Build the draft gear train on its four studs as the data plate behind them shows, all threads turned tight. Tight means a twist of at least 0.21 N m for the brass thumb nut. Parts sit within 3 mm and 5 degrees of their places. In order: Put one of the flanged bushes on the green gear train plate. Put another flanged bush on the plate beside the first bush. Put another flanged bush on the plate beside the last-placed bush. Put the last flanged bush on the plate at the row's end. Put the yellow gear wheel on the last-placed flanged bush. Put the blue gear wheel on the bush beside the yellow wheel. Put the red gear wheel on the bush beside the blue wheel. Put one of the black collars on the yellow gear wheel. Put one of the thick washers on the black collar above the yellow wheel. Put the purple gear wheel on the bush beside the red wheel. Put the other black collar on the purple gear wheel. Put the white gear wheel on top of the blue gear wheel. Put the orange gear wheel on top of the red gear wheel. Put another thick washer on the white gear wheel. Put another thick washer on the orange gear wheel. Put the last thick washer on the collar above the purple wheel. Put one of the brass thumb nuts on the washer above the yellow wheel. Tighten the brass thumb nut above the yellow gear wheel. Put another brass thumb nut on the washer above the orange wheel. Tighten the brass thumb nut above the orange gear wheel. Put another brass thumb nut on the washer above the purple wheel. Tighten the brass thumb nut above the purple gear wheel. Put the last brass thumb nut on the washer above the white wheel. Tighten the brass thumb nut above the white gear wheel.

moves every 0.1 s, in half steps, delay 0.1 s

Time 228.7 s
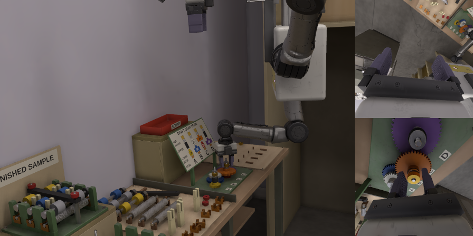C513 R545671708500600500596500528036e626633706 L513508557500600500517500599094e585485525

R500500502500390500500
R500500502500384500500
R500500500498384500500
R500500500498384500500
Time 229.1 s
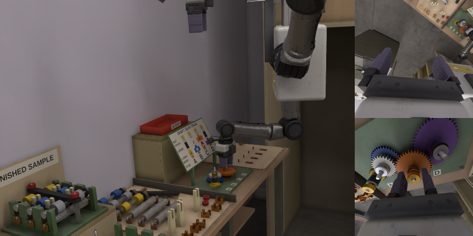C513 R545671709500600500546500589036e624633728 L513508557500600500517500599094e585485525

R500500500500386500500
R500500500500386500500
R500500500500386500500
R498500500498386500500
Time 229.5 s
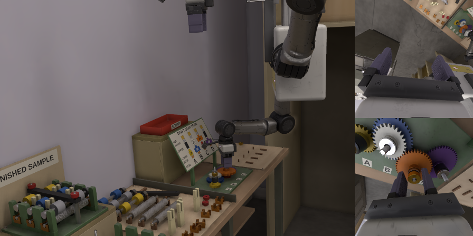C513 R545671709500600500467499594036e617629747 L513508557500600500517500599094e585485525

R500500500500386498500
R500500500500384498500
R500500500500384500500
R498500500498386500500
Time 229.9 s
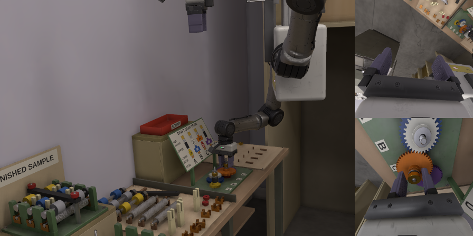C513 R545671709500600500408500540036e607622761 L513508557500600500517500599094e585485525

R500500500498386500500
R498498500500386500500
R500498500500384500500
R500500500500388500500
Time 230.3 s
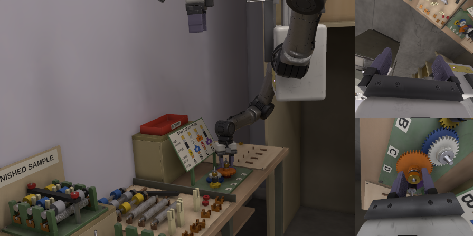C513 R545671709500600500408500461036e597615770 L513508557500600500517500599094e585485525

R500500500500402500500
R500500500500424500500
R500500500500456500500
hold
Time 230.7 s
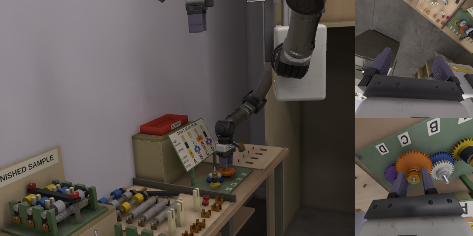C513 R545671709500600500442500419036e591610774 L513508557500600500517500599094e585485525

hold
R500500498500502498464
hold
hold
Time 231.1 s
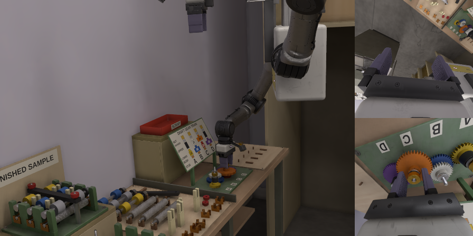C513 R545671709501600500442500418032e591610774 L513508557500600500517500599094e585485525

hold
hold
hold
R500500500498508502500
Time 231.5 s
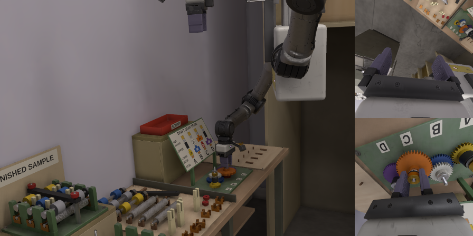C513 R545671709501600500442501418025e591610774 L513508557500600500517500599094e585485525

R500500500498544502500
R500500500500586500500
R500500500500610500500e547534469
R500500500500616500500
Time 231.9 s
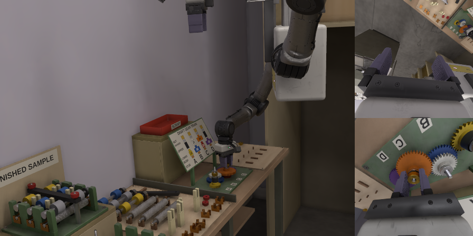C513 R545671709500600500410500456025e597614771 L513508557500600500517500599094e585485525

R500500500500616500500
R500500500500616500500
R500500500500616500500
R500500500500616500500
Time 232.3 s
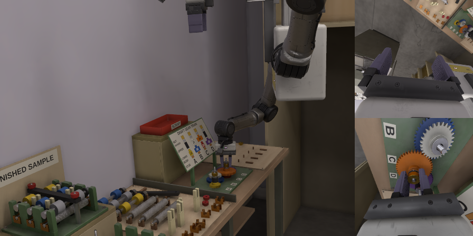C513 R545671709500600500407500536025e606621762 L513508557500600500517500599094e585485525

R500500500500614500500
R500500500500614500500e549534431
R500500500500616500500
R500500500500616500500
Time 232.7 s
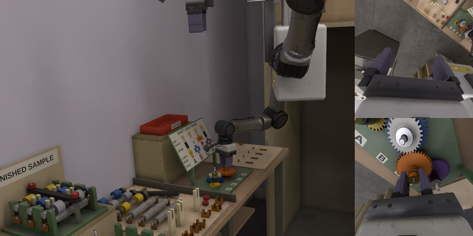C513 R545671709500600500463500593025e616628749 L513508557500600500517500599094e585485525

R500500500500614500500
R500500500500616500500
R500500500500614500500
R500500500500616500500
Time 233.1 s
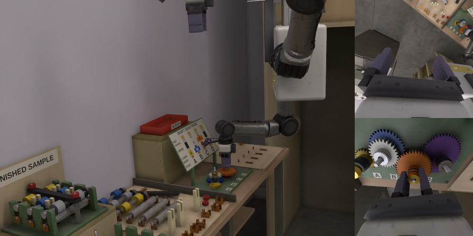C513 R545671709500600500542500591025e623632730 L513508557500600500517500599094e585485525

R500500500500614500500
R500500500500612500500
R500500500500596500500
R500500500500576500500
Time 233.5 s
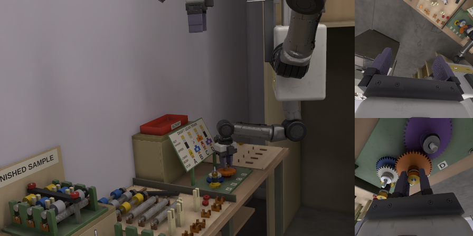C513 R545671709500600500594500535025e626633709 L513508557500600500517500599094e585485525

R500500500500542500500
R500500500500516500500
hold
hold
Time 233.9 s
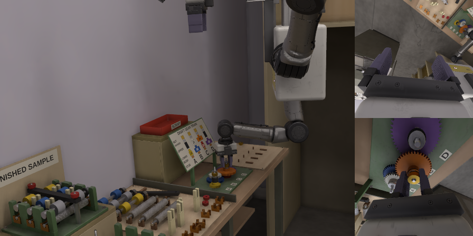C513 R545671709500600500599500517025e626632704 L513508557500600500517500598094e585485525

R502500500500500500511
hold
hold
hold
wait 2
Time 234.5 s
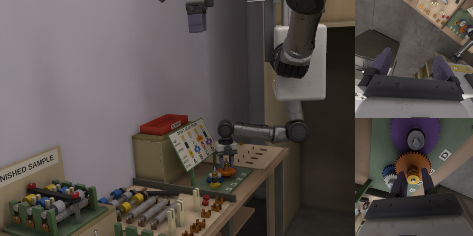C513 R545671709500600500599500517036e626632704 L513508557500600500517500599094e585485525

R498498500500474500500
R498498500500432500500e498506571
R498500502500398500500
R500500502500386500500
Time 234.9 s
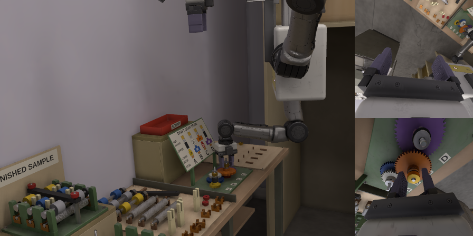C513 R545671709500600500589500545036e626633715 L513508557500600500517500599094e585485525

R500500500500384500500
R500500498500384500500
R498500500500386500500
R500500500500386498500
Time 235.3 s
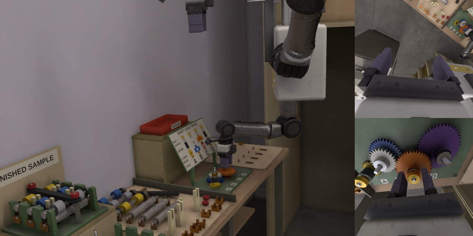C513 R545671709500600501527500596036e621631736 L513508557500600500517500599094e585485525

R500500500498386498500
R500500500498386500500
R500500502500384500500
R500500500500384500500
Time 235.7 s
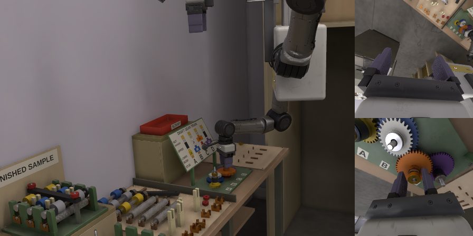C513 R545671709500600500448500586036e613626754 L513508557500600500517500599094e585485525

R498500500500386500500
R500500500500386500500
R500500500500386498500
R500500500498384498500
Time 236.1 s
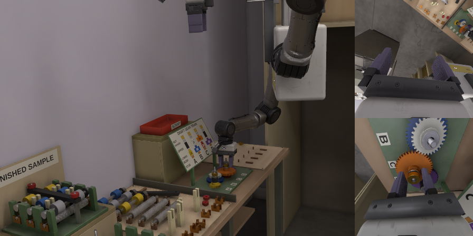C513 R545671709500600501402500521036e603619766 L513508557500600500517500599094e585485525

R498500500498384500500
R500498500500384500500
R500498500500396500500
R500500498500414500500
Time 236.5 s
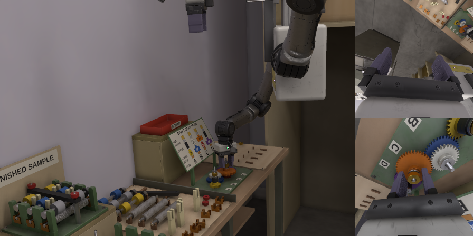C513 R545671709500600500418500443036e593612773 L513508557500600500517500599094e585485525

R500500500500440500500
R500500500500470500500
hold
hold
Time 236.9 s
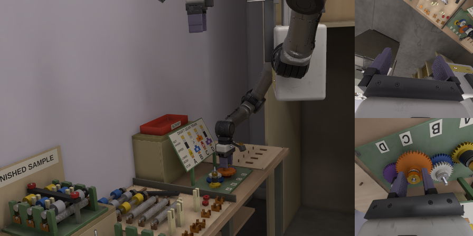C513 R545671709500600500443500418036e590610775 L513508557500600500517500599094e585485525

R502500500500502500464
hold
R500500500
hold
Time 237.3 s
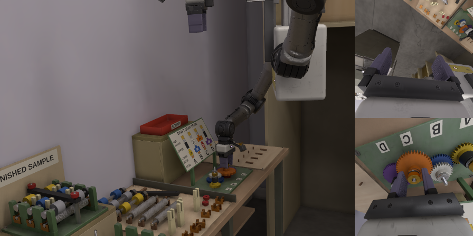C513 R545671709500600500442500418036e591610775 L513508557500600500517500599094e585485525

hold
hold
hold
hold
R500500500500522500500
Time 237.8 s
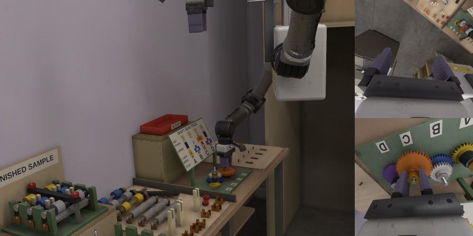C513 R545671709500600500442500418025e591610775 L513508557500600500517500599094e585485525

R500500500500564500500e528522483
R500500500500596500500
R500500500500606500500
R500500500500606500500
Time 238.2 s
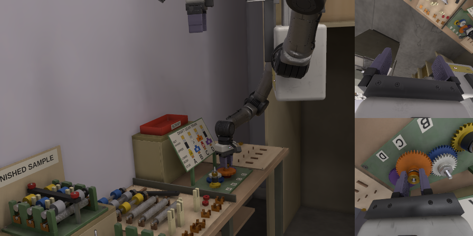C513 R545671709500600500411500453025e597615771 L513508557500600500517500599094e585485525

R500500500498608500500
R500500500498608500500
R500500500500608500500e547534453
R500500500500606500500
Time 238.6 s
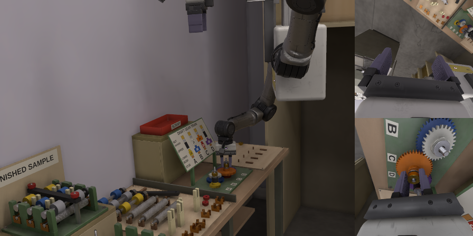C513 R545671709500600500404500528025e606621763 L513508557500600500517500599094e585485525

R500500500500606500500
R500500500500606500500
R500500500500608500500
R500500500500606500500
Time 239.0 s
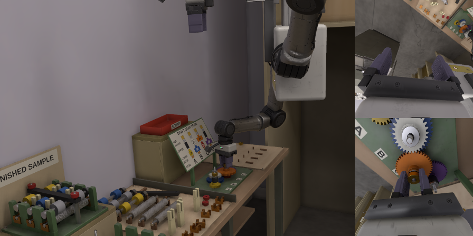C513 R545671709500600500449500586025e615627751 L513508557500600500517500599094e585485525

R500500500500606500500
R500500500500608500500
R500500500500608500500
R500500500500596500500
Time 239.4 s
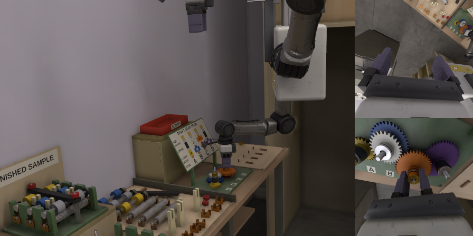C513 R545671709500600500523500597025e622632734 L513508557500600500517500599094e585485525

R500500500500578500500
R500500500500560500500
R500500500500548500500
R500500500500540500500
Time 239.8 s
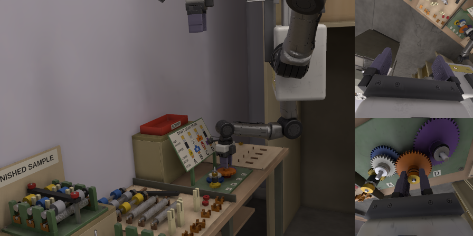C513 R545671709500600500568500573025e625633722 L513508557500600500517500599094e585485525

R500500500500534500500
R500500500500524500500
R500500500500514500500
hold
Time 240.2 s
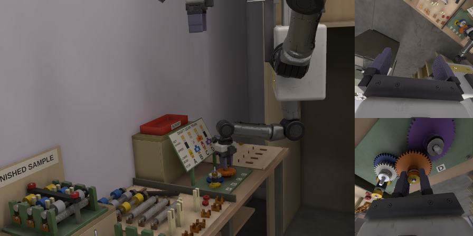C513 R545671709500600500581500559026e626633718 L513508557500600500517500599094e585485525

hold
R500500500500502500514
hold
hold
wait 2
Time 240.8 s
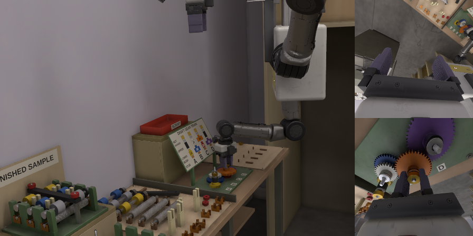C513 R545671709500600500581500558033e626633718 L513508557500600500517500598094e585485525

hold
hold
hold
R500478500
R501458504
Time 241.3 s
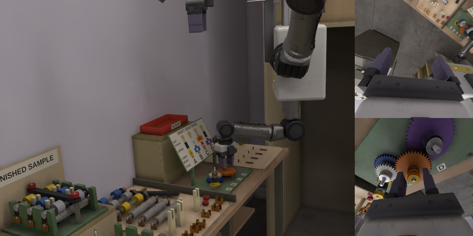C513 R545671709500600500582500558040e625633717 L513508557500600500517500599094e585485525

R506452523
R512462547500496500500
R519476562500482500500
R520490570500470500500
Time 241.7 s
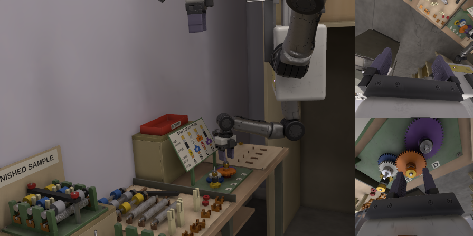C513 R546662715500600500580500560040e627633723 L513508557500600500517500599094e585485525

R522500579500464500500
R526506589500462500500
R529510596500462500500
R530512602500462500500
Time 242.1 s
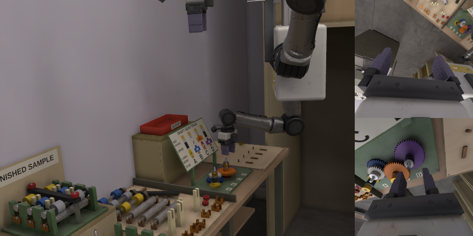C513 R551662731500600500562500578040e633629740 L513508557500600500517500599094e585485525

R530512604500462500500
R528512605500464500500
R530512604502464500500
R530512604502464500500
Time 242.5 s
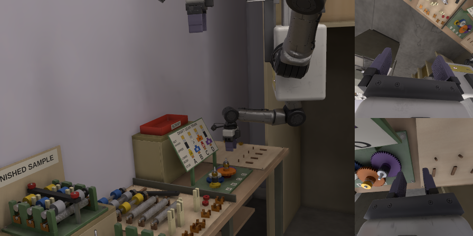C513 R557665753500600499540500592040e640620758 L513508557500600500517500598094e585485525

R530512602500462500500
R528512605500462500500
R528510605500462500500
R530512604500464500500
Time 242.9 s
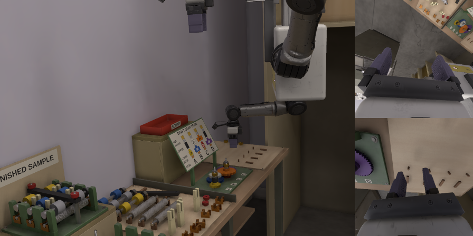C513 R563667774500600500514500599040e644609772 L513508557500600500517500599094e585485525

R530512602500464500500
R530512602500464500500
R530510604500462500500
R530510602500462500500
